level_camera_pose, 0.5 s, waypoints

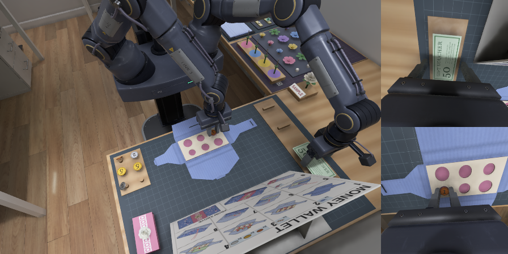R 40 676 439, 0 100 0, -93 -1 -37, 22. L 365 655 310, 0 100 0, -93 0 -36, 85. Base. Camera 694, -5 82 56, 100 7 0
R510669360500600500407499463022 L591664327500600500407500464085 B500500500

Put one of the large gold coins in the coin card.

R510667360500600500407500463037
